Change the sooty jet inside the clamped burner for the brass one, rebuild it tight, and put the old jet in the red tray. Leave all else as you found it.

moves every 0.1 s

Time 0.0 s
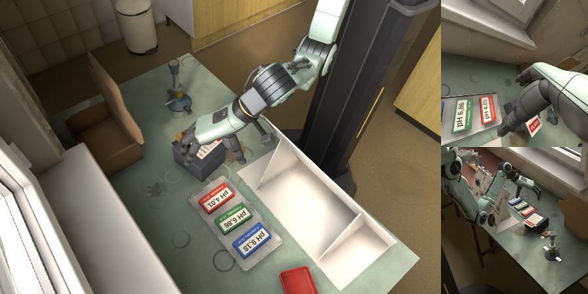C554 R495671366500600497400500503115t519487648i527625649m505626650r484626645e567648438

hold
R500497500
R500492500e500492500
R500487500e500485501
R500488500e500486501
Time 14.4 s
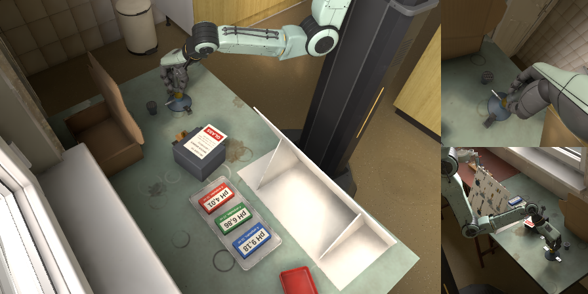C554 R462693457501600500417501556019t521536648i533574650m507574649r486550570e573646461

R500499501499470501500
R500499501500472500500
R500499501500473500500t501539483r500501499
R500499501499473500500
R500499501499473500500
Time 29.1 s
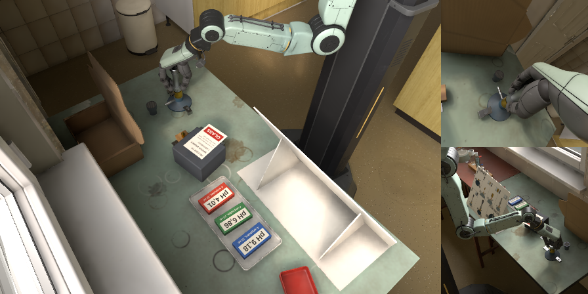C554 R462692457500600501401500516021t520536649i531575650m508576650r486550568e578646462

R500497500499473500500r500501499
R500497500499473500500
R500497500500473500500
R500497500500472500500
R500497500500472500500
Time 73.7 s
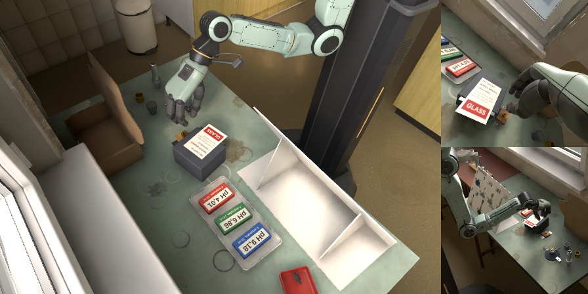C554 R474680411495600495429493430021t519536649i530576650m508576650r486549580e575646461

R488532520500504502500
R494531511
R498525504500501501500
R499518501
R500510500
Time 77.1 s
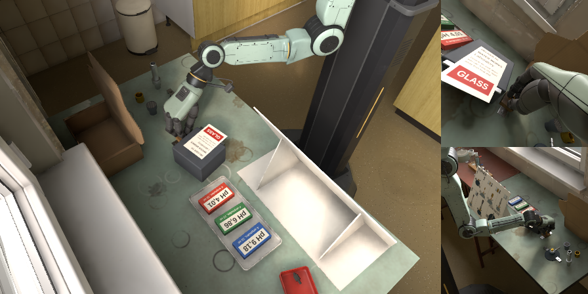C554 R469704416493600494427491432001t520545648i531565650m508567649r486549577e576646461

R499499499500501500500i499495498m500495498r500500497
R499490500t499508498r500500497
R499481502500502500500t499506498i499496499r500500497
R498478511500504500500t498505499i499497499m500496499r500501497
R497479522500506500500r500501497
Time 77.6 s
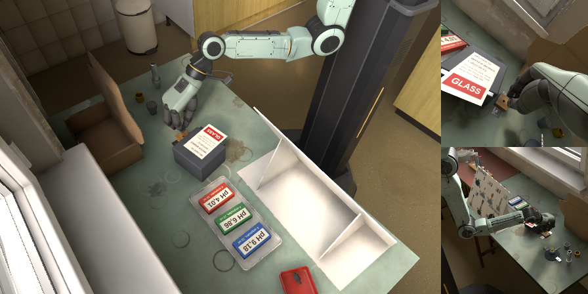C554 R469698418493600495425491435001t521545648i531564650m508566649r486549572e576646462

R495483534500508500500t499506498r500501497
R494489543500510500500r500501497
R493492547500511499500t499508498m499496498
R493492547501511499500t499508498i499496499r500501498
R493493543501510500500t499509497m500495497r500501499
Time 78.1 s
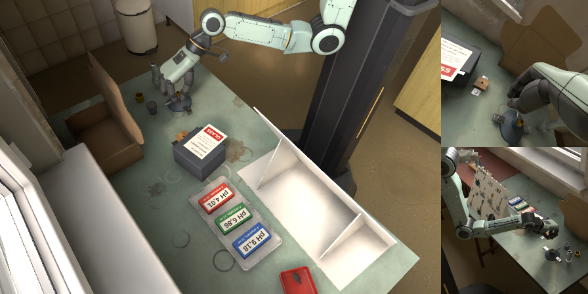C554 R465690443492600495413491452001t520546649i531564650m508566650r486551568e578646462

R494495539501509500500t499509497i499495498
R495498533501508500500m500495498
R497502525501506500500
R498506515501504500500
R499508507t498506498i499497499m500496498
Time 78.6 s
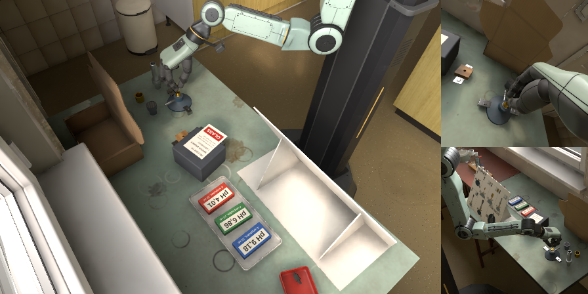C554 R463691457492600496408491462000t520546649i531564650m508566649r486551568e578646463

R500506502
R500502500
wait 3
R501500500
hold
R501502501
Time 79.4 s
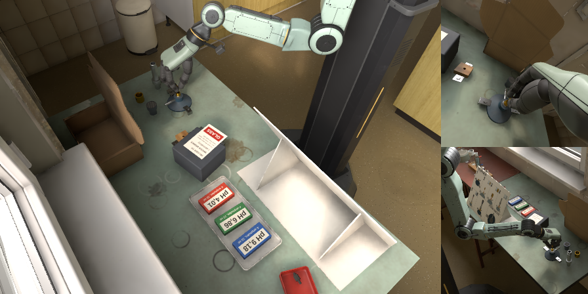C554 R463692457492600497408491462001t520545649i531564650m508566649r486551568e578646463

R501505501
R500506500
R500505500
R500505500
R500505500
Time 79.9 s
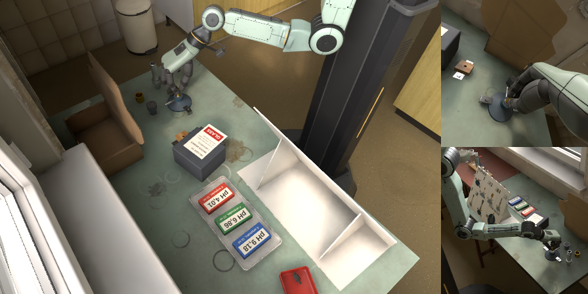C554 R463695458492600497408491462001t520545649i531564650m508566649r486551568e578646463

R500503500
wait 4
Rt499503499i500498499m500498499
Rt501500500i500499500m500499500
Rt500499500i500501500m500501500
hold
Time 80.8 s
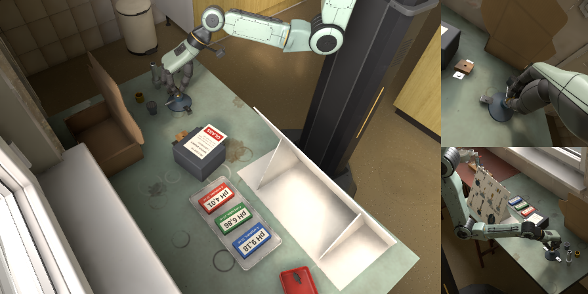C554 R463696458492600497408491462003t520544649i531565650m508567649r486551568e578646463

Rt500499500i500502500m500501500
R500499500t500499500m500502500
R499488500500501500500t500495500i500506500m500506500r500500501
R498477500500502499500t500492500i500512500m500511500r500498505
R490478500500504499500t500490500i499513500m500512501r500499506
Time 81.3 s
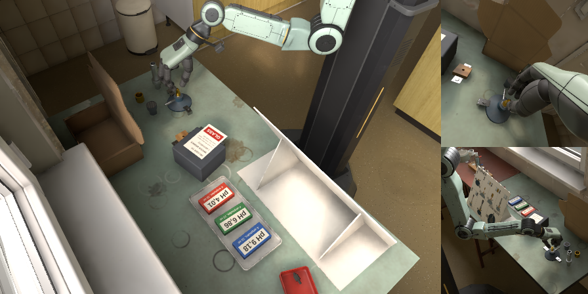C554 R462690458492600497407492464019t520537649i531575650m508576649r486550571e578646463

R481487501500506499500t500489500i499512500m500511501r500499507
R469499503500509497500t500492500i500508500m500507500r500499506
R460509504500511497500r500499505
R454514504500512497500r500499503
R454515504501513497500
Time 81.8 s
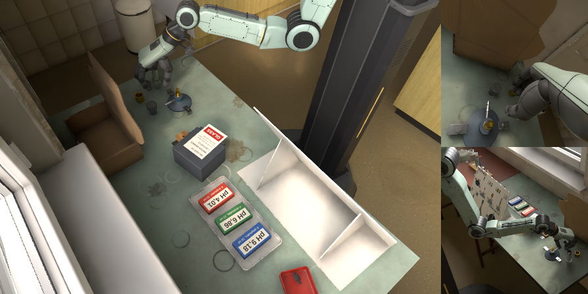C554 R442692459498600498401498483037t520528649i531585650m508585650r486548579e560644464

R459514504501512498500r500500501
R466512503501510499500
R474509502501508500500
R481506502501505500500
R490504501500503500500
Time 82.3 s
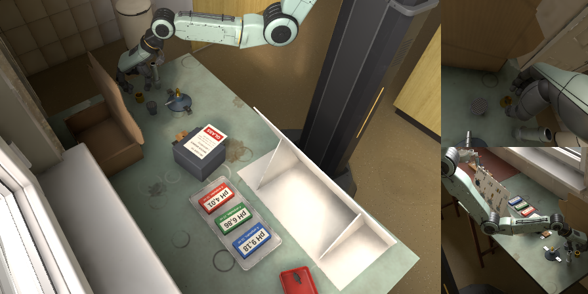C554 R427698461501600500400501498038t520528649i531585650m508585650r486549580e543639464

hold
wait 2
R500500500
hold
hold
R500510500501499500500
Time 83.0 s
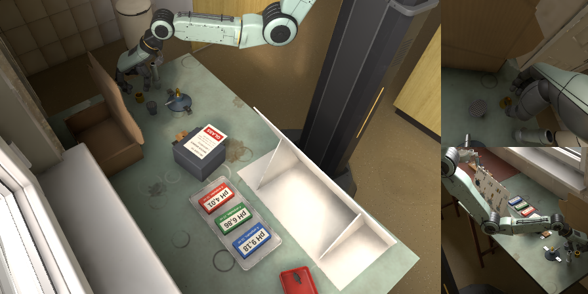C554 R426698461501600499400501499038t520528649i531585650m508585650r486549580e542639464

R500520499
R500520499
R499515500500500501500
R500509500
hold
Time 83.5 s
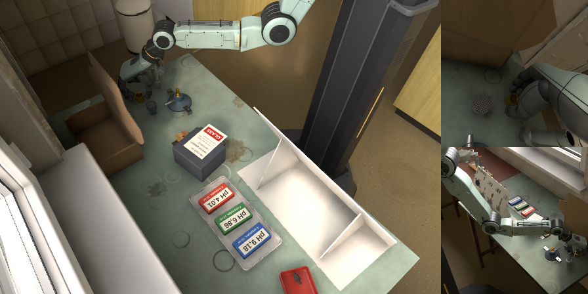C554 R426707461500600500400500498038t520528649i531585650m508585650r486549580e542639464

hold
hold
hold
Rt500504500i500497500m500497500
Rt500507500i500494500m500494500
Rt500510500i500491500m500491500
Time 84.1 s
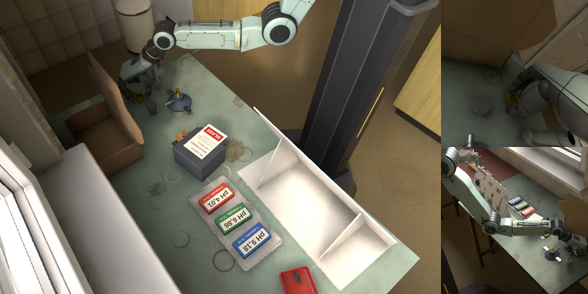C554 R426707461500600500400500498028t520533649i531580650m508580650r486549580e542639464

Rt500505500i500495500m500496500
Rt500504500i500495500m500495500
Rt500503499i499499500m500499500
Rt501509497i499497499m500496498r500500497
R501498500t501515495i499494498m499494497r500500496
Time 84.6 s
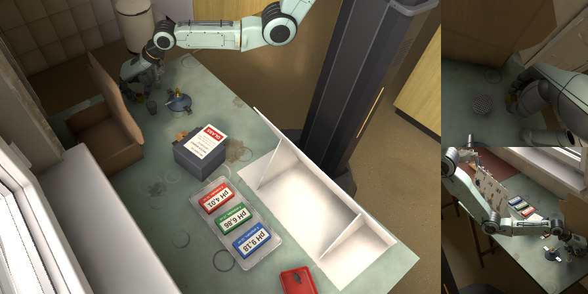C554 R427707461500600500400500498022t520536648i531577650m508577650r486549578e542639464

R504486500t501515496i499493498
R510473499i499492498m500493498r500500497
R522469498500499500500r500500497
R533470497r500500497
R541472496r500501497
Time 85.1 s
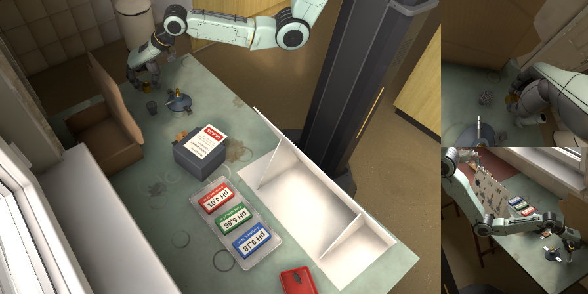C554 R438692460499600500400499497020t519537648i531576650m508577650r486549573e552642463

R544473495500499499500
R542476496m499493497r500501497
R538480496499499499500
R532491497r500501497
R526503498500499499500
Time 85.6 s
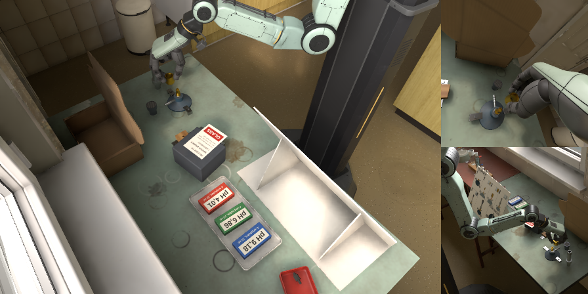C554 R458683458499600500400499496020t519537648i531576650m508576649r486551568e571646463

R517516498
R508526499
R503526500
R501520500
R501511500
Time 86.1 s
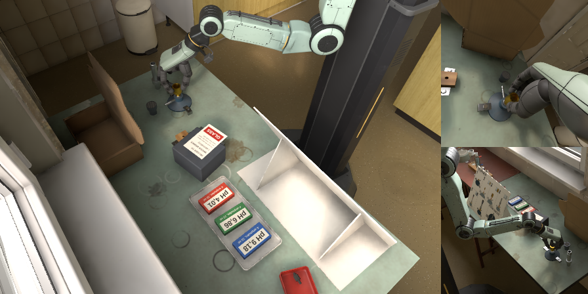C554 R462694457500600500400500495020t519537648i531576650m508576649r486551568e578646462

R501504500
R500500500
hold
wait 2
R501500499
R501503499
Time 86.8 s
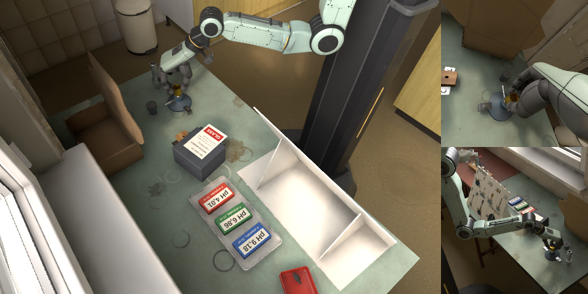C554 R462695457500600500400500495020t519537648i531576650m508576649r486551568e578646463

R501506499
R500507500
R500506500
R500503500
R500501500
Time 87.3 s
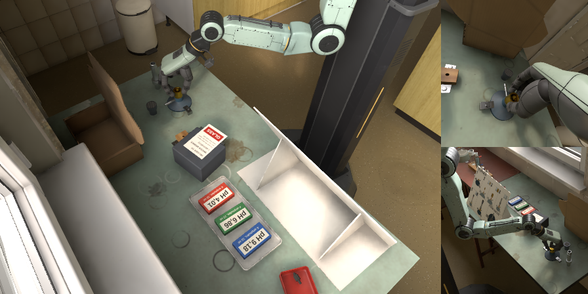C554 R462698457500600500400500495020t519537648i531576650m508576649r486551568e578646462

hold
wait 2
Rt501507498i499496499m500497499
Rt500501500i500499500m500499500
Rt500499500i500501500m500501500
hold
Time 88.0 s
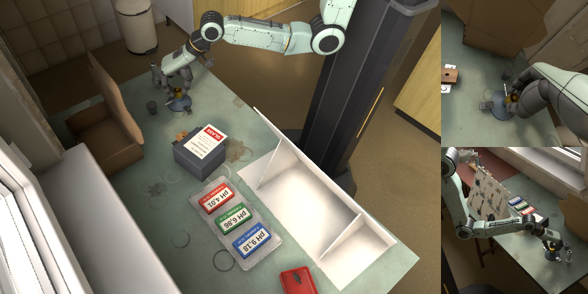C554 R462698457500600500400500495023t519535649i531577650m508577650r486551568e578646463

Rt500500499i500501500m500501500
R500498500t500499500i500502500m500501500
R500488500500499500500t500495500i500505500m500505500r500500501
R499477500500498500500t500492500i500507500m500508500r500498506
R496472504500496500500r500499506
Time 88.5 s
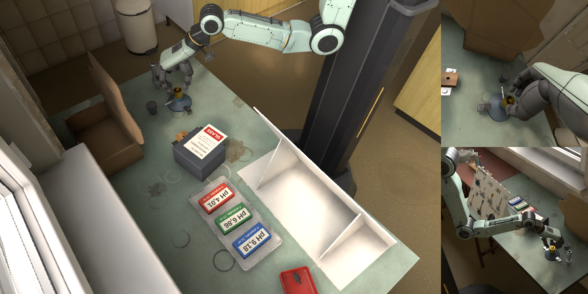C554 R462691457499600500400499493036t519529648i531584650m508584650r486549572e578646463

R492473508500493499500r500499507
R485479513500489499500r500499506
R480485518500486500500
R478488520500485500500r500500503
R477489521500485500500
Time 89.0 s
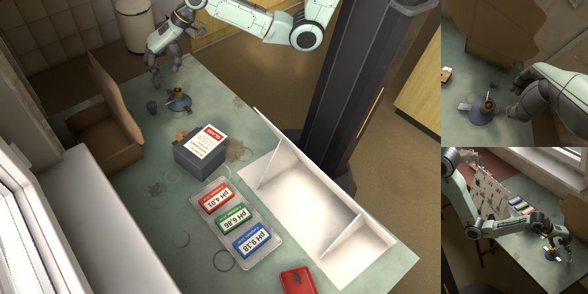C554 R452681466500600500405500469040t519526648i531585650m508586650r486548579e564645465

R478490521500485500500
R479491519500486500500
R482492516500488500500
R485493514500490500500
R489494511500492500500
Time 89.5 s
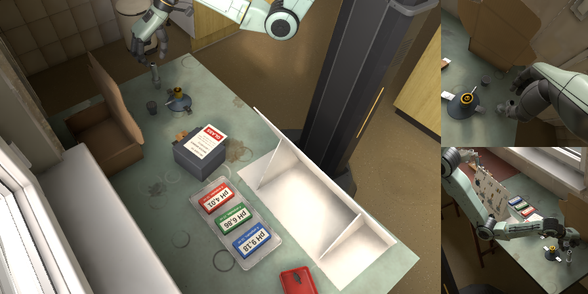C554 R442677475500600500415500447040t519526648i531585650m508586650r486549580e547640472

R492495508500494500500
R495498504
hold
hold
hold
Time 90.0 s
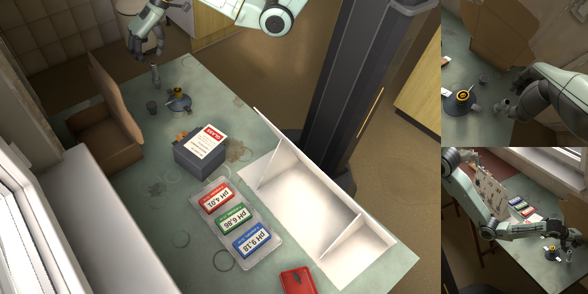C554 R440676477500600500417500444040t519526648i531585650m508586650r486549580e543638474

hold
R501513500
R501527500
R501536500
R500538500501500500500
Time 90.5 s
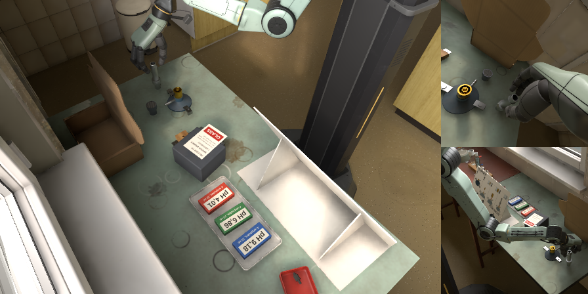C554 R441688477500600500417500444040t519526648i531585650m508586650r486549580e544639474

R500536500
R500532500
R501526500
R501518500
R501509500
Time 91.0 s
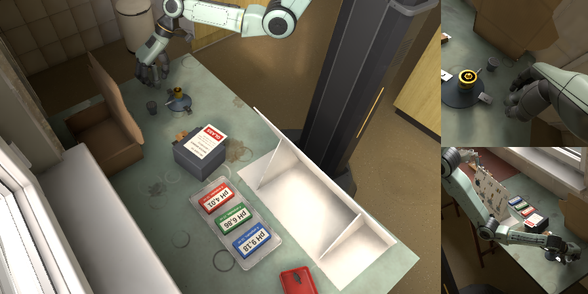C554 R441703477501600500417501444040t519526648i531585650m508586650r486549580e545639473

hold
R500500500
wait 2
Rt500503500i500496500m500497500
Rt500506500i500492500m500493500
Rt500509500i500490500m500490500
R500500500499500500500t500510500i500494500m500489500
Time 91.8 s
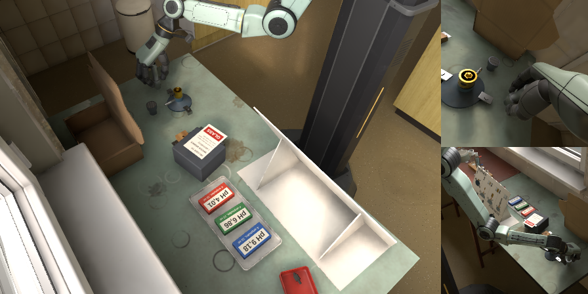C554 R441703477500600501417501444028t519532648i531578650m508579650r486549580e545639473

Rt500508501i499499500m500495500
R500500500t501503499i499496499m500499499
Rt502513495i498490497m500494496r500500497
R500499500500499500500t502521492i498486495m500489494r500500496
R501487499500496500500t502522493i498487496m500490496
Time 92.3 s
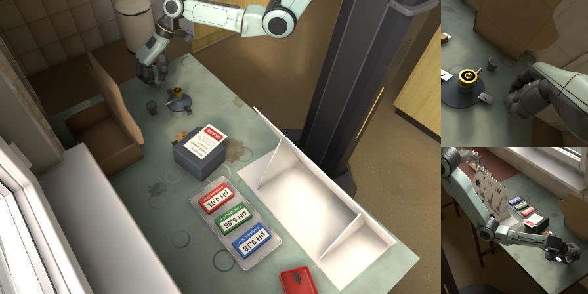C554 R441703477500600500417500444022t520535648i531576650m508576649r486549578e545639474

R503475496500492500500t502524492i498486496m500489496r500500497
R508472492500488500500t502526492i498485496m499488496r500500497
R513474488500484500500i498485495r500500497
R516477485500483500500t502526491r500501497
R517479484499482500500
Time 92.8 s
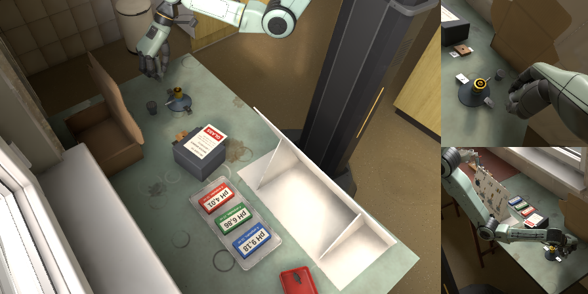C554 R445690473500600500431500428021t520535648i531575650m507575649r486549573e545639473

R518481484499482499500r500501497
R518481483500482499500
R517481483500482499500m500488495r500501497
R517481483499482499500
R517482484499482499500
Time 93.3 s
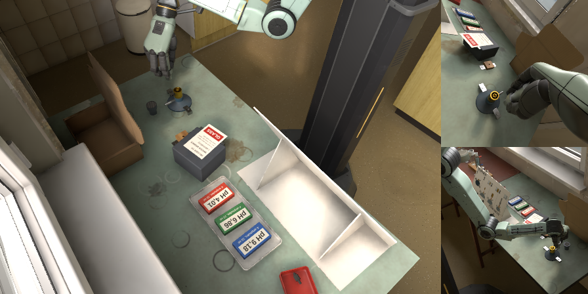C554 R456679463500600500462500407021t520535648i531575650m507575650r486551568e544639472

R516485486500482499500
R512493488500482500500
R508502491499483500500
R504511495499484499500
R501517498500485499500
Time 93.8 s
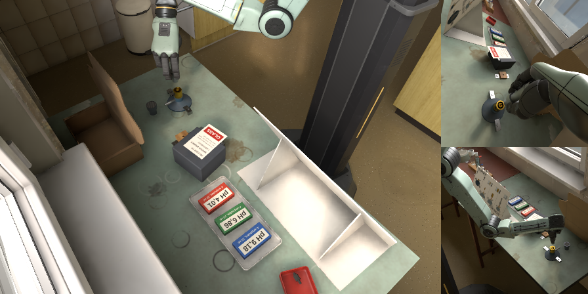C554 R462678458500600500495500400021t520535648i531575650m507575650r486551568e541638471

R501517500500487499500
R500514500500489500500
R500510500500492500500
R501507500500495500500
hold
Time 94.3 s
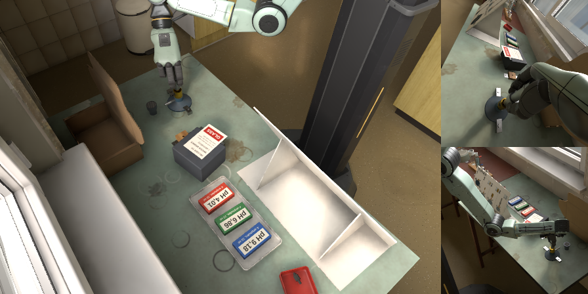C554 R462685458500600500513500401021t520535648i531575650m507575650r486551568e536636471

R500500500
hold
hold
hold
R500504499t501526491r500501499
R501508499
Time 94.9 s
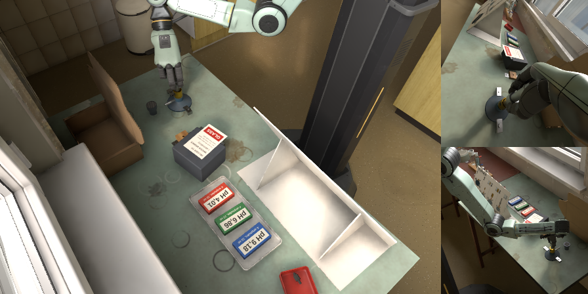C554 R462687457501600500514500401021t519535648i531575650m507575650r486551567e536636471

R501509499
R500508500
R500509500
R500508500
R500504500
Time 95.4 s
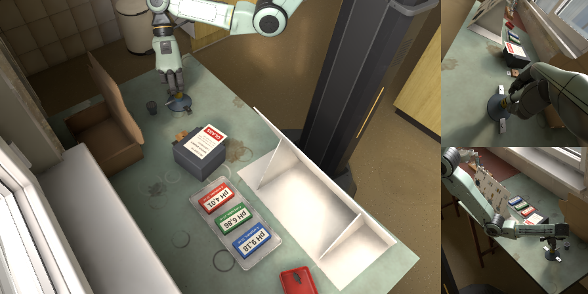C554 R462692457500600500514499401021t519535648i531575650m507575650r486552567e537636471

hold
hold
hold
hold
R500502500500520500500
R500502500500540500500
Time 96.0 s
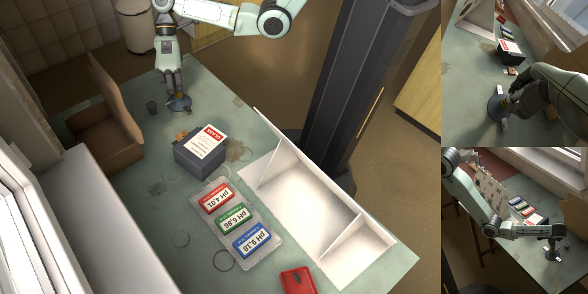C554 R462692457501600500493500400021t519535648i531575650m508575649r486552567e540638471

R501501500500545501500
R501502500500544501500
R500502500500543500500
R500501499500539500500
R501501499500536501500
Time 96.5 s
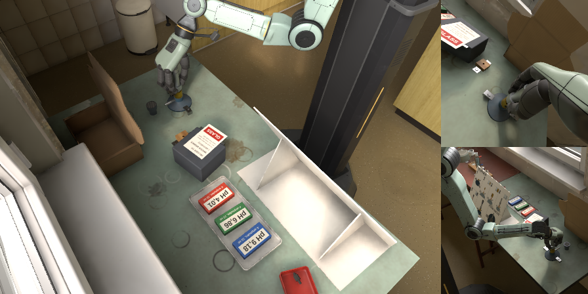C554 R462692457500600499424500435021t518535648i531574650m508575650r486552567e564645466

R501502500500534501500
R501501500500531501500
R500501499500529501500
R500501499500528500500
R501501500500528500500
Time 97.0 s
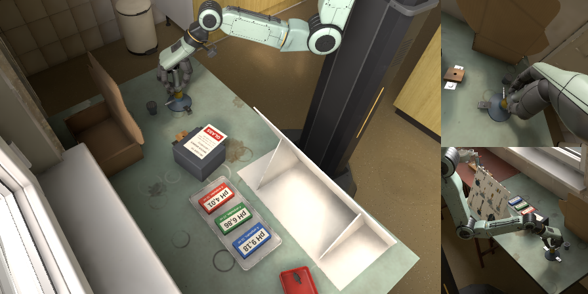C554 R462692457500600499401499487021t518535648i531574650m508576650r486552567e576646463

R500501500501528500500
R501501499501527500500
R501501499500527500500
R500501500500527500500t504526492
R500501500500528500500
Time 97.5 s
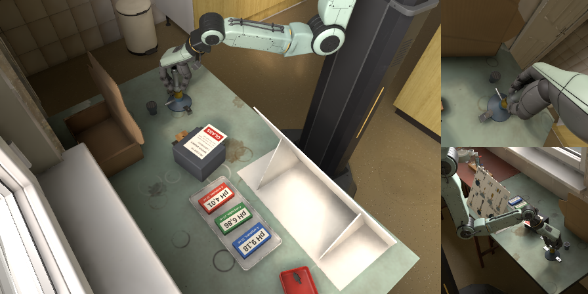C554 R462692457499600500408499538021t518535648i531574650m507576650r486552567e577646462

R501501499500529500500
R500502499500530500500
R500502499500532499500
R500501499500535499500
R500502499500537499500
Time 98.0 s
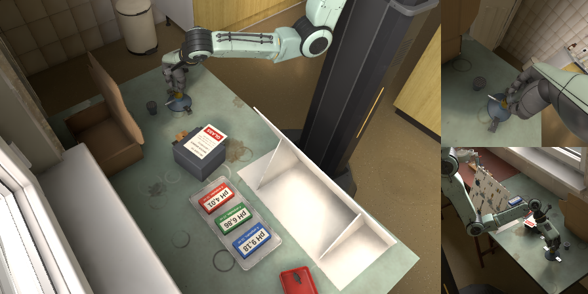C554 R462692457498600500448499585021t518535648i531575650m507576650r486552567e566645458

R500502499500540499500t505526491
R500502499500543499500
R500502499500537499500
R500501499500520499500
hold
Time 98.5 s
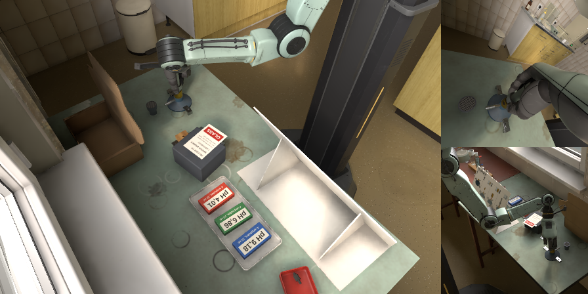C554 R462692457498600502504499600021t519536648i531575650m507576650r486552567e548640452

hold
R500500500499500499500t503522493i498488496m500489496
R500500500499500499500t501509498i499495499m500495499
Rt499500500i499500500m500501500
R500500500500496500500t500499500i500501500
